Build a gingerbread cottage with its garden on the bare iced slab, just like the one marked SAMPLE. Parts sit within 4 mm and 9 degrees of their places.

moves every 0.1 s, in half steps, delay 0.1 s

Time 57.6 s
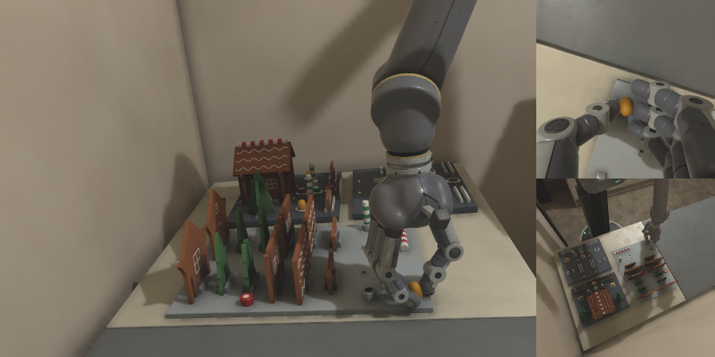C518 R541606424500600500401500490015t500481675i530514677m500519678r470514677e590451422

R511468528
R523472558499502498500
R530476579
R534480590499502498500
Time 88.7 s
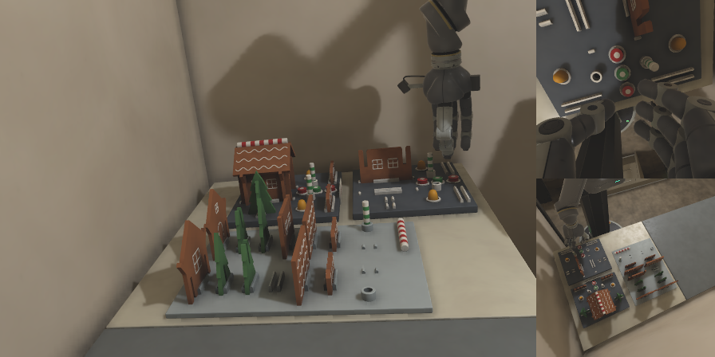C518 R588583532503600507541492591026t500474676i530524678m500523678r470523678e596437466

R441478455500464500500
R438494452500462500500
R437498450501462502500
R438500449503462501500
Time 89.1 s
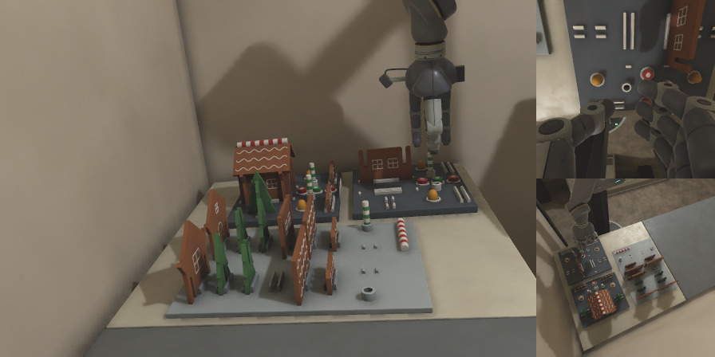C518 R576580523500600508517492598026t500474676i530524678m500523678r470523678e599434460

R439500451503462501500
R439500451501464502500
R439500451501464502500
R439502451503464501500
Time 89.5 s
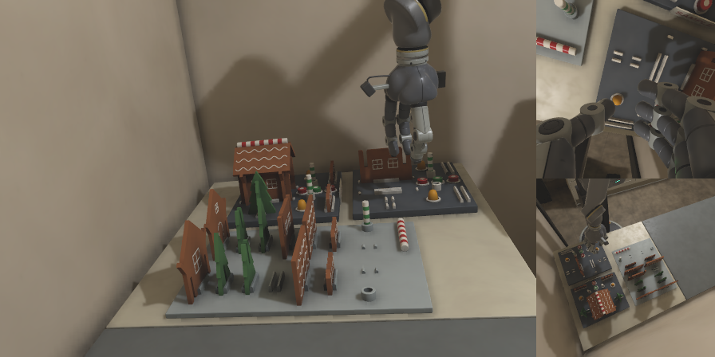C518 R561580510497599510485490598026t500474676i530524678m500523678r470523678e599434453

R438504449503462501500
R439506451503462501500
R439504451503464501500
R441504450503464501500
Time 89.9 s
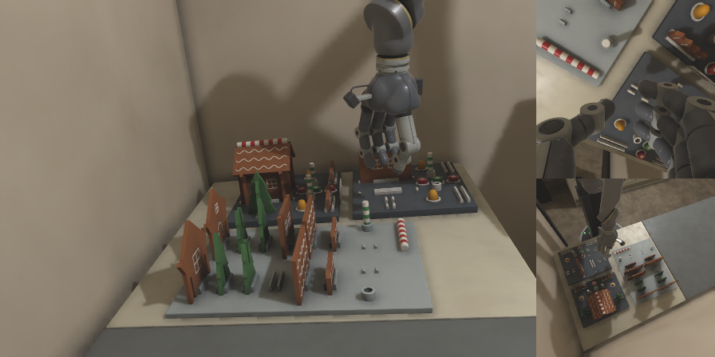C518 R548581499494599511458488590026t500474676i530524678m500523678r470523678e597436448

R439508451503464501500
R447516459503468501500
R458522467503474501500
R475526481
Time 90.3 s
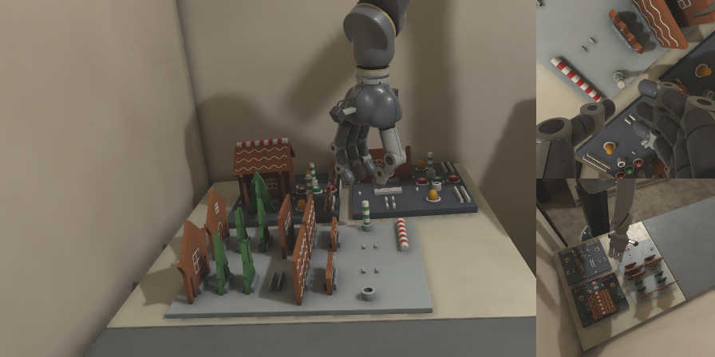C518 R537584490491599511439486578026t500474676i530524678m500523678r470523678e594438446

R493528494500496500500
R503518501
hold
hold
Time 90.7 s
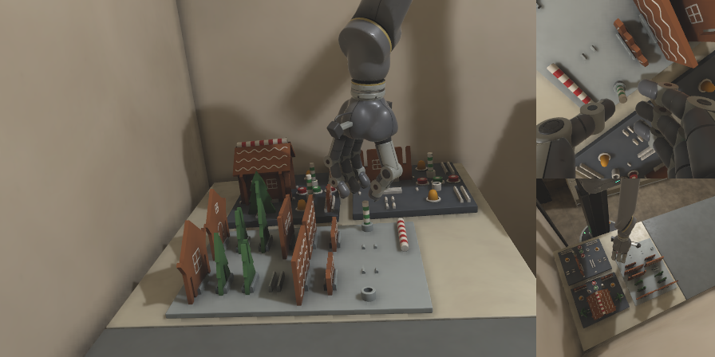C518 R535588489491599511436486575026t500474676i530524678m500523678r470523678e591442446

hold
R500512500t500502501i500497500m500498500r500498500
R501526497501498502500t500502499i500498499m500498499
R501532497t500502500i500498500m500498500
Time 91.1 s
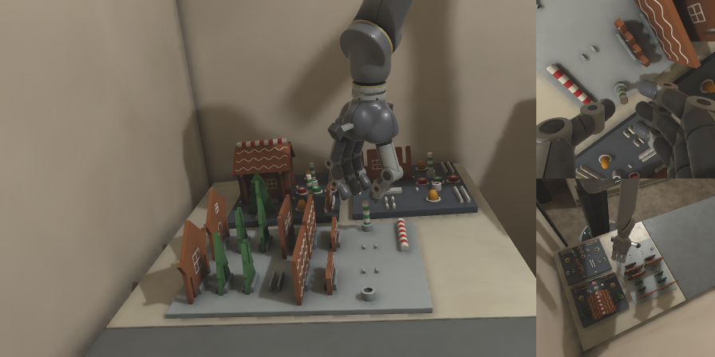C518 R535590488491599511436485575024t500475676i530523678m500523678r470522678e590442446

R500532500t500502499i500498499m500498499r500498499
R501526502t500499500i500501500m500501500r500499500
R500518500t500502500i500499500m500499500r500498500
R500508500t500500501m500500501r500500501
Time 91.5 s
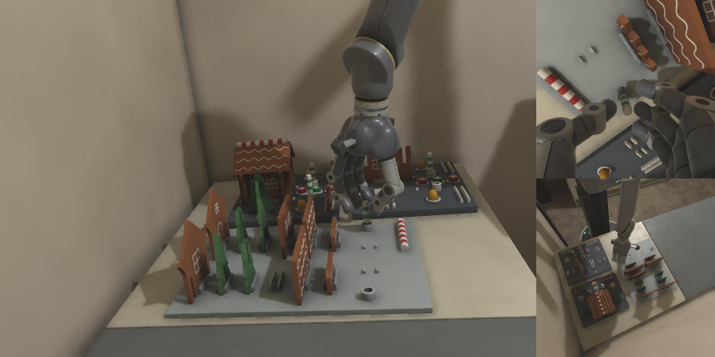C518 R535597488490599512435485575022t500476675i530521678m500521678r470521678e587446448

hold
Rr500501500
hold
Rt500505500i500496500m500494500r500495500
Rt500506500i500495500m500493499
Ri500495500r500494500
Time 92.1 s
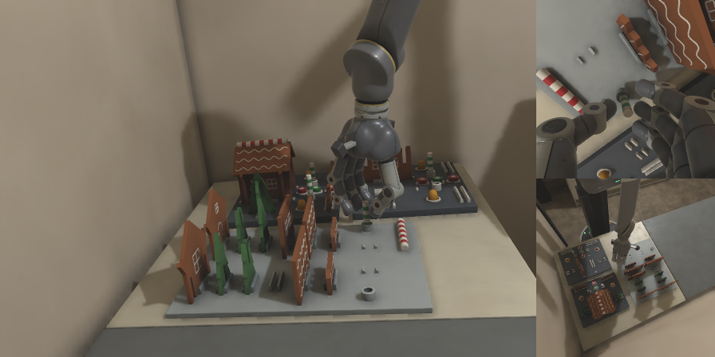C518 R535597488490599512435485575018t500478676i530519678m500519679r470519678e586446448

Rt500506500i500495500m500494500r500494500
Rt500506500i500495500m500495500r500494500
Rt500501500i500495500m500499500r500494500
Ri500495500m500500499r500494499
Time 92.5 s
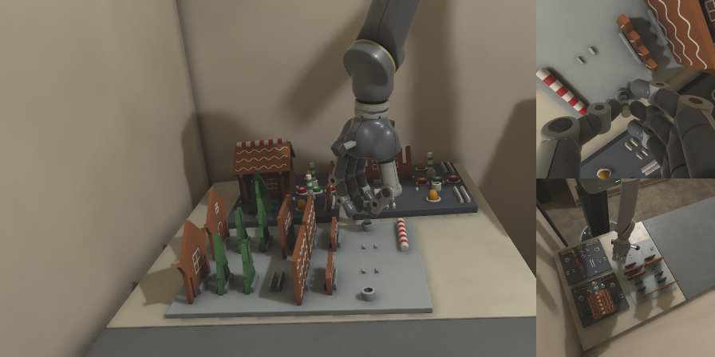C518 R535597488490599512435485575009t500483677i530514678m500515679r470513679e586446448

Ri500495500
Rt500504499i500500499m500496499r500499500
Rt500507498i500500499m500495499r500499499
Rt500510497i500499499m500493499r500498499
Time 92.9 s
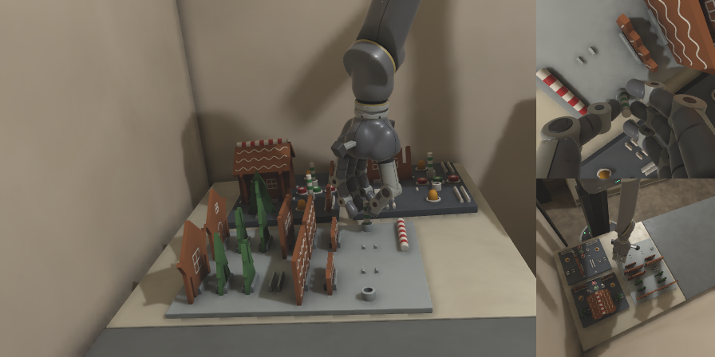C518 R535597488490599512435485575009t500483676i530509678m500515679r470508678e586446448

Rt500509496i500498499m500493497
R500498500t500508497m500491497r500498499
R500484500i500498499r500498499
R503470501500498500500i500499500
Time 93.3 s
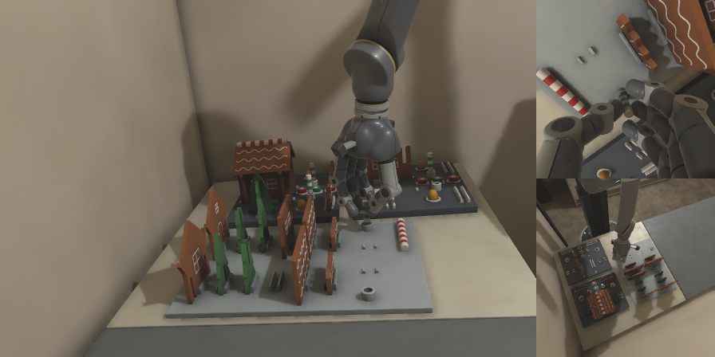C518 R535597488490599512435485575007t500486676i530508677m500516679r470506677e587445448

R513464509500492500500
R525464519499484498500
R539470535497474499500
R552480544497466499500
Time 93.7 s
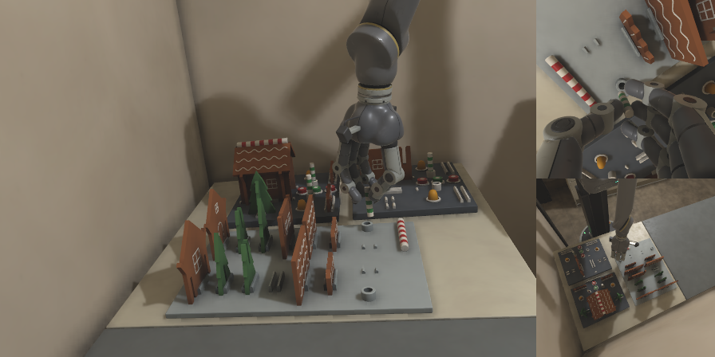C518 R538590490490599511430485570007t500486676i530507677m500516679r470505676e591440450

R559482550499464498500
R560484547499462498500
R558486548499462498500
R559488550499462498500
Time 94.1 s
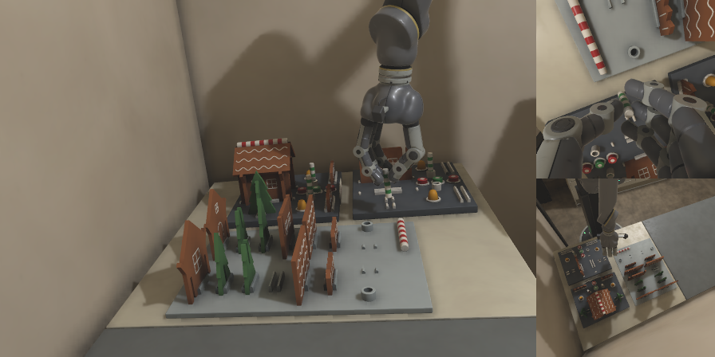C518 R550586500488599507414486549007t500486676i530507677m500516679r470505676e601433465

R559490550500462500500e544484555
R558492548500462500500
R557496546498462501500t500506498m500489496
R560500547498462501500
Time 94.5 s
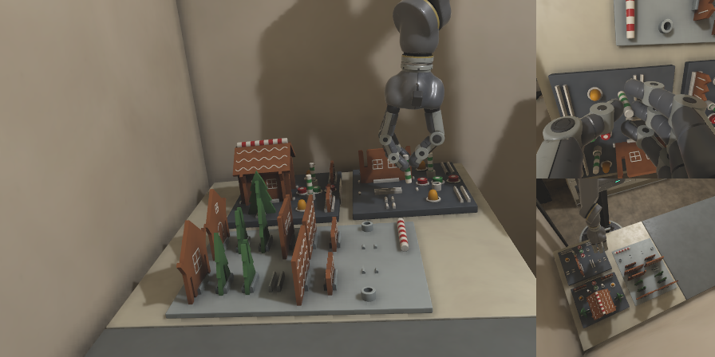C518 R563583511486599503403486521007t500486676i530507677m500516679r470505676e610429478

R559502550501462502500
R558504548501464502500
R549514539501470502500
R536526529500476500500
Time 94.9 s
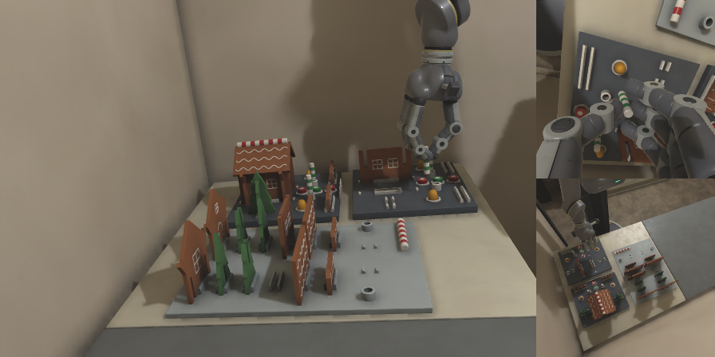C518 R577584523485599498402485490007t500485676i530507677m500516679r470505676e622429494

R519532517500488500500
R505530506
R499518498500500500500
R499506498
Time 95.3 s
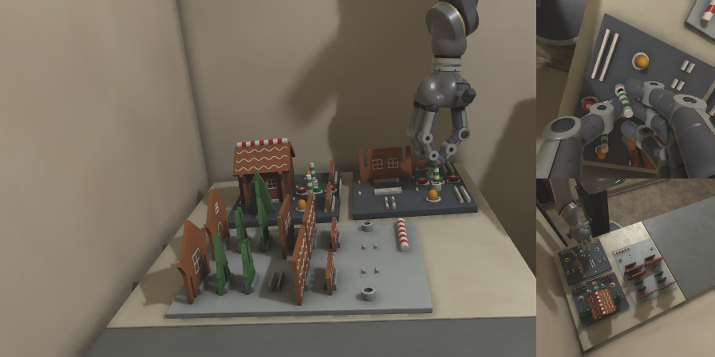C518 R581591526485599497403484482007t500485676i530507677m500516679r470505676e622432501

hold
hold
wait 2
R502500499501500502500
R503500501
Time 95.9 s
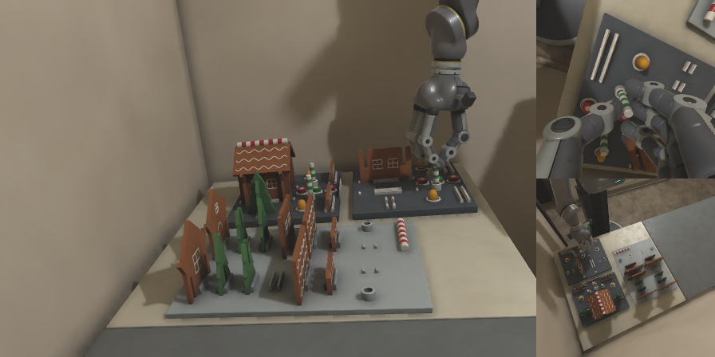C518 R581591526484599497403484482007t500485676i530507677m500516679r470505676e622433501

hold
R500500500501498502500
R500502500
R503504501499500503500
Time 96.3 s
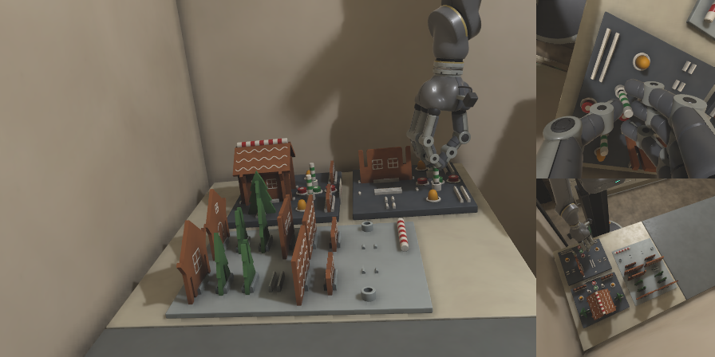C518 R581591526483599497403483481007t500485676i530507677m500516679r470505676e623433502

R503506501500500504500
R503508501
R500510500
R497512499
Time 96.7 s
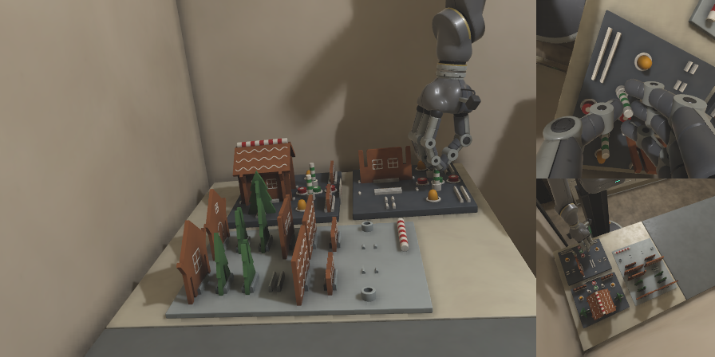C518 R581593526481598497404481481007t500485676i530507677m500516679r470505676e625434505

R500512500
R501510502
R500510500
R500508500
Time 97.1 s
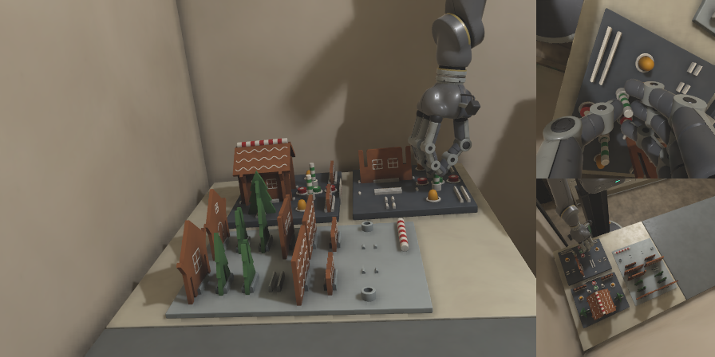C518 R581596526481598497404481481007t500485676i530507677m500516679r470505676e624436507

R500504500
hold
hold
Rt500504499m500493498
Rt500501500m500498500
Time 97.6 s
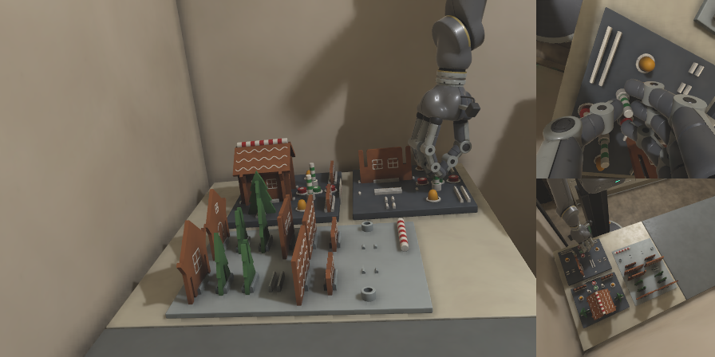C518 R581596526481598497404481481007t500485676i530507677m500516679r470505676e624436508

Rt500499500i500501500m500501500r500501500
Rt500497500i500503500m500502500r500503500
Rt500496499i500504500m500503499r500505500
Rt500494499i500508500m500505499r500508500
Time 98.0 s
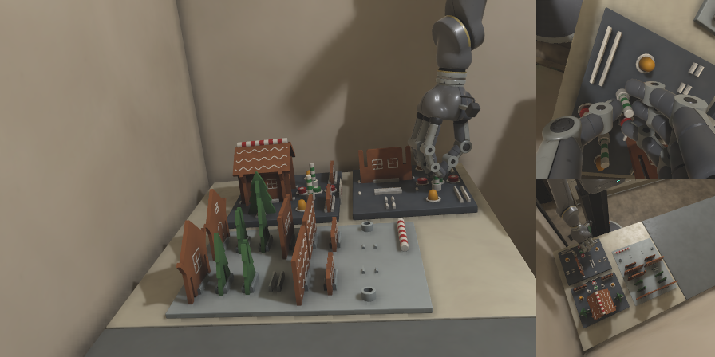C518 R581596526481598497404481481012t500483676i530509677m500518679r470507676e624436508

Rt500495500i500508501m500504499r500510501
Rt500497500i500507501m500501499r500509501
Ri500505501m500498499r500506501
Rm500498500r500503501
